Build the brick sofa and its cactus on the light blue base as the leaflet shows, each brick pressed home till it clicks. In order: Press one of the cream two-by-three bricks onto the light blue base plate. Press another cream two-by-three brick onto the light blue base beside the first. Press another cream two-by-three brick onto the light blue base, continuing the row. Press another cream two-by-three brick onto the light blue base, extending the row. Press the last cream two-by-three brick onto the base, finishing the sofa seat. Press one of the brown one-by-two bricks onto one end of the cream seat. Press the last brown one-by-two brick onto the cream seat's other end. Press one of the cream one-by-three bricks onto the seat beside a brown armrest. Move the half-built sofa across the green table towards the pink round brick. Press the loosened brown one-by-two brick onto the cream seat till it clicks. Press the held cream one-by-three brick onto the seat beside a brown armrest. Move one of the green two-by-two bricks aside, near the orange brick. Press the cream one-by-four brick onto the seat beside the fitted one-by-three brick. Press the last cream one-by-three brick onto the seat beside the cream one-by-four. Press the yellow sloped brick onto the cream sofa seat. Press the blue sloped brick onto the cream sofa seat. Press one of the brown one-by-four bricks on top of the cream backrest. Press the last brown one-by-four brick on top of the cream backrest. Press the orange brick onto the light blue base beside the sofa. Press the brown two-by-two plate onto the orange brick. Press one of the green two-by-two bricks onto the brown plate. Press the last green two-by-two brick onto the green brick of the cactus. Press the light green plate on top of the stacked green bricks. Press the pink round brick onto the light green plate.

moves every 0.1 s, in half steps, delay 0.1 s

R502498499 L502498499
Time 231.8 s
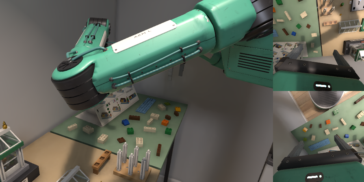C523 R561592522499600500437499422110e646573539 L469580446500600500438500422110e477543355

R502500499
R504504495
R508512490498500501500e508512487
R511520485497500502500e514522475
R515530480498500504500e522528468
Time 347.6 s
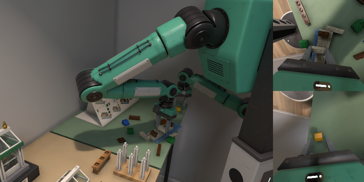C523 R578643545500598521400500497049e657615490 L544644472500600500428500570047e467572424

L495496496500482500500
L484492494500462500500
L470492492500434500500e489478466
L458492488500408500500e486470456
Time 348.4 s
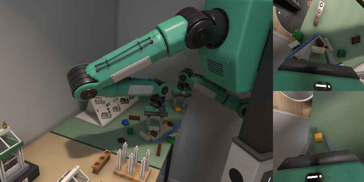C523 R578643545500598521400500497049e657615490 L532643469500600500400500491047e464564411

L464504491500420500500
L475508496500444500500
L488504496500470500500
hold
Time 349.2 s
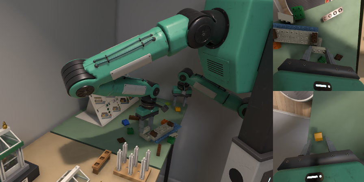C523 R578643545500598521400500497049e657615490 L523644467500600500426500433047e463559403

L532498512500570500500
L542498515501592502500e505528543
L547498518501604502500e505530553
L548498520501610502500e506530557
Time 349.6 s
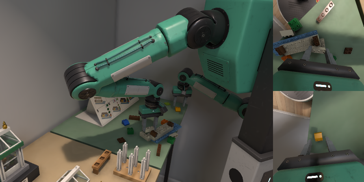C523 R578643545500598521400500497049e657615490 L529644469500600500404500474047e464563409

L550498519500612500500
L545498515500602500500
L537498511500580500500
L526500509500556500500
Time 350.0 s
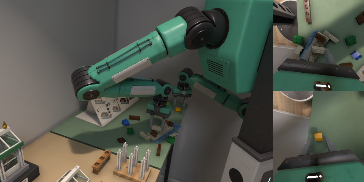C523 R578643545500598521400500497049e657615490 L539644473500600500413500549047e465569420

L515500504500530500500
hold
hold
hold
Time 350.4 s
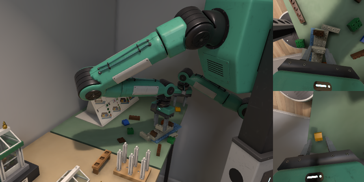C523 R578643545500598521400500497049e657615490 L542644475500600500429500570047e466571424

L495494496500482500500
L485492493500460500500
L474490487500432500500
L463492482500408500500
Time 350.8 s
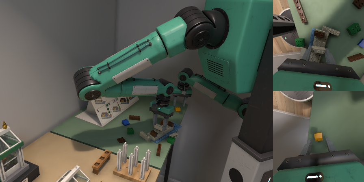C523 R578643545500598521400500497049e657615490 L540644474500600500420500560047e466570422

L456496479500394500500e489468449
L454498479498388501500
L455500480498390501500
L457502481500396500500
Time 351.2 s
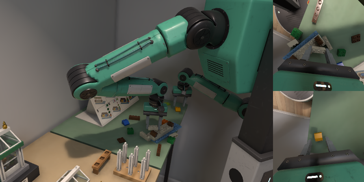C523 R578643545500598521400500497049e657615490 L531643470500600500400500491047e464564411

L468506486500420500500
L479506490500446500500
L489504495501472502500
L499500498501490502500
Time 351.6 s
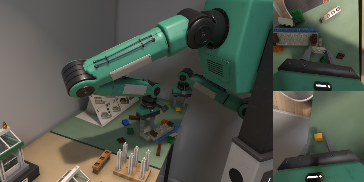C523 R578643545500598521400500497049e657615490 L524644467500600500423500436047e463559404

hold
hold
L511494502500518500500
L519492506500540500500
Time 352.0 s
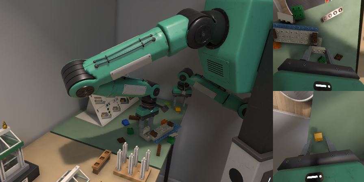C523 R578643545500598521400500497049e657615490 L523644467500600500426500433047e463559403

L532490512500570500500
L542492515500592500500e504524541
L547494518500606500500e505528553
L547498518500610500500e509530555
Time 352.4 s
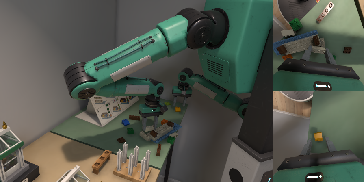C523 R578643545500598521400500497049e657615490 L529643469500600500404500474047e464563409

L549500517500608500500e508530558
L546502517501602502500e508526558
L536506514501580502500
L526506509500556500500
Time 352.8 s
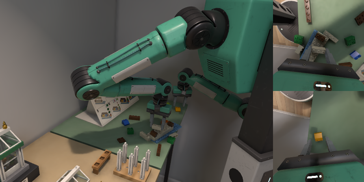C523 R578643545500598521400500497049e657615490 L539643473500600500413500549047e465569420

L514504502500528500500
hold
hold
L502498499500500500500
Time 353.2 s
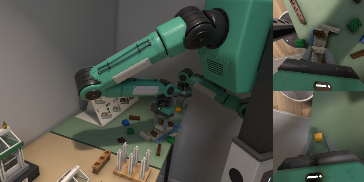C523 R578643545500598521400500497049e657615490 L542644475500600500428500570047e466571425

hold
R502496499 L502494499
R500480493500494500500 L502478499
R493464483498482501510 L497460500500496500500
R476472448494446499500 L476442507500484500500
